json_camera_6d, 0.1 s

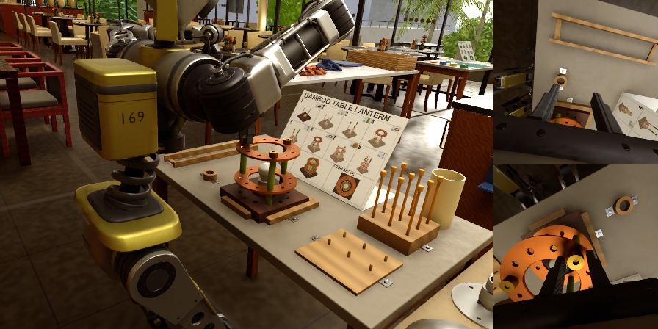R -3 -78 1101, -7 92 38, -46 -36 81, 33. L -121 -209 1253, -6 92 38, 79 -19 59, 51. Base. Camera 1297, 7 -92 -38
{"right": {"position": [-0.003, -0.078, 1.101], "rotation": [-0.886, 0.117, -0.449, -0.459, -0.364, 0.810], "gripper": 0.033}, "left": {"position": [-0.121, -0.209, 1.253], "rotation": [-0.614, -0.339, 0.713, 0.787, -0.192, 0.586], "gripper": 0.051}, "base": [0.000, 0.000, 0.000]}

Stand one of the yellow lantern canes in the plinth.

{"right": {"position": [-0.003, -0.078, 1.101], "rotation": [-0.552, 0.286, -0.783, -0.831, -0.266, 0.489], "gripper": 0.033}, "left": {"position": [-0.121, -0.209, 1.254], "rotation": [-0.614, -0.339, 0.713, 0.787, -0.192, 0.586], "gripper": 0.051}, "base": [0.000, 0.000, 0.000]}
